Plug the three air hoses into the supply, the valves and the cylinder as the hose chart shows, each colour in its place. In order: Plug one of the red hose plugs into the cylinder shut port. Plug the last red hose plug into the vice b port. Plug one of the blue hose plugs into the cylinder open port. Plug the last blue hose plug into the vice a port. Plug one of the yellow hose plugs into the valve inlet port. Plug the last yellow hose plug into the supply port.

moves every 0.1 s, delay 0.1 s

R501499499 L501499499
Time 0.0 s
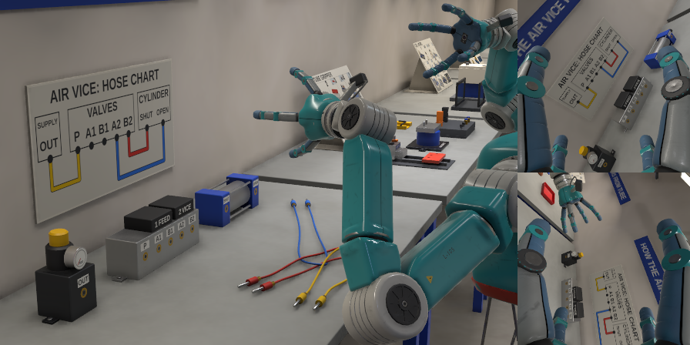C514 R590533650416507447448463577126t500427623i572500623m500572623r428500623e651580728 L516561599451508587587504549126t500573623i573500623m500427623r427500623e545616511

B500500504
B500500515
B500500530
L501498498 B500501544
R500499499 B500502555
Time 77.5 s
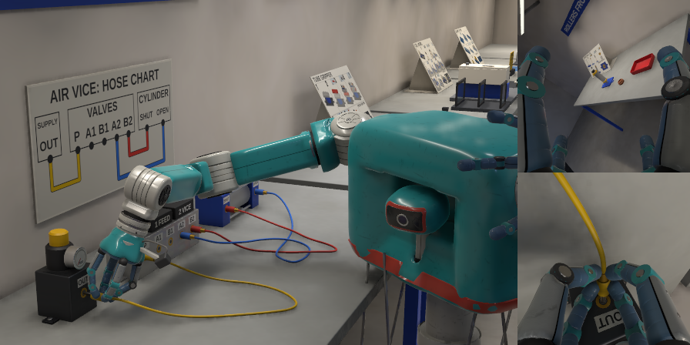C514 R429644593463591480413458473013t500488622i511500622m500514623r484500623e476606670 L573561485404508472473504596126t500573623i573500623m500427623r427500623e665616494

R497499502t500521486i472500478m500466474r534500475e499496501
R493499504t500523484i470500475m500464471r536500472
R489498506500500500500i469500475
R486499508
R483499509
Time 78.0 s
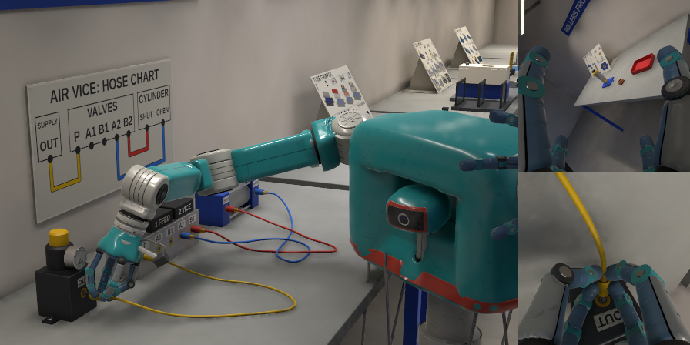C514 R427644594464591480413459472012t500489622i511500621m500514623r484500623e476605670 L574561485404508472473504596126t500573623i573500623m500427623r427500623e665616494

R484499508
R482500509502502503500
R481500509503503506500
R480501510503504509500
R478501511504505510500
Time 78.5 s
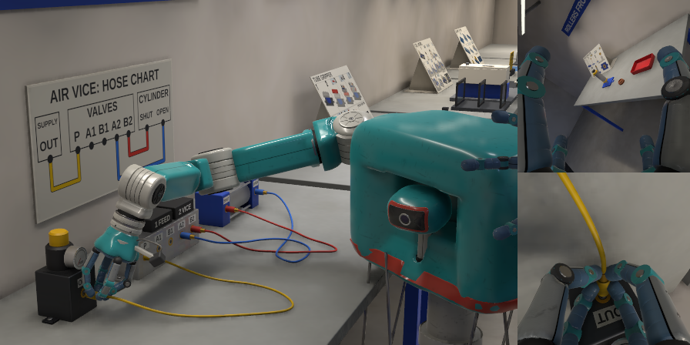C514 R424644595458589483415455473012t500489622i511500621m500514623r484500623e476605670 L574561485404508472473503596126t500573623i573500623m500427623r427500623e665616494

R482501509503504507500 L496498501
R487500507
R490500505501502504500
R494500504
R498499502
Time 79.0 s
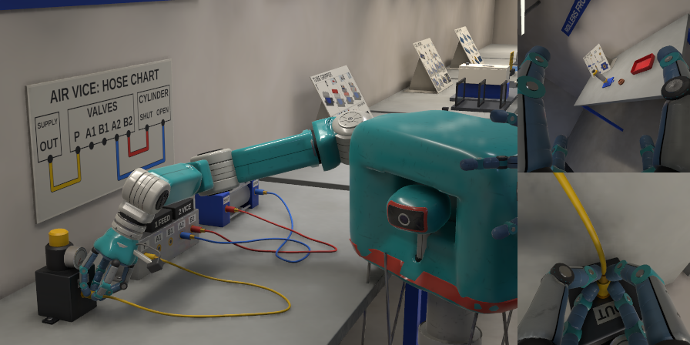C514 R424644595455588485416452474012t500489622i511500621m500514623r484500624e476605670 L574561485404508472473504596126t500573623i573500623m500427623r427500623e665616494

R501499500
R502499500
hold
Rt500520486i472500479m500466474r534500475
Rt500522484i470500475m500464470r536500471
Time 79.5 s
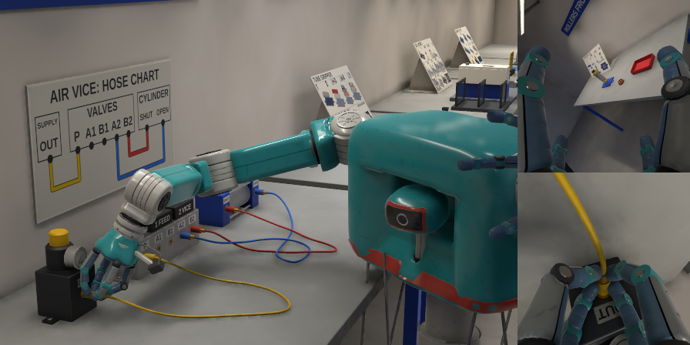C514 R424644595453587486417451474012t500489622i511500621m500514624r484500624e476605670 L573561485404508472473504596126t500573623i573500623m500427623r427500623e665616494

Ri470500476m500464471
R500500500t500514491i479500485m500473481r527500481
R499499501t500498498i499500497m500494494r507500494
R500498501t500486501i514500502m500510499r491500499
R501495501t500485502i516500503m500513500r489500500
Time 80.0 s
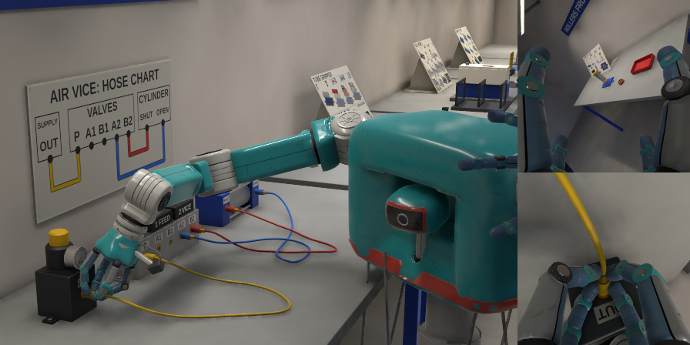C514 R424644595453587486417451474023t500481622i517500621m500518622r481500622e476605670 L573561485404508472473504596126t500573623i573500623m500427623r427500623e665616494

R508486501t500486503i517500503m500514501r487500501
R516476500500500500500t500495501i508500501m500508501r492500501
R526468496497498497500i502500500m500503500r497500500
R534463490494497494500t500501500m500499500r501500500
R538464483493496493500e498488497
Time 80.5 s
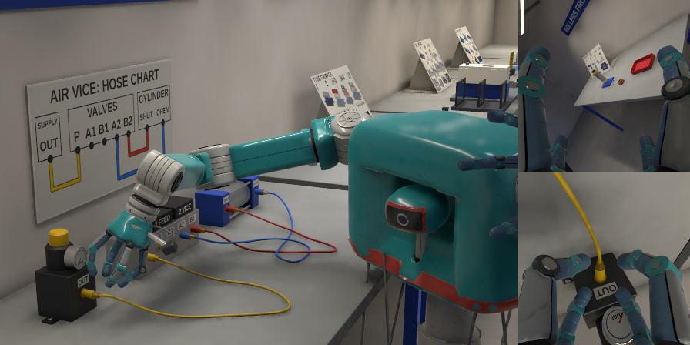C514 R435631593457588481415453474042t500473623i527500623m500528623r472500623e475602671 L573561485404508472473504596126t500573623i573500623m500427623r427500623e665616494

R540467478494495494500
R541469476495496494500
R539471476495497494500
R531477481496497496500
R522484487497498498500
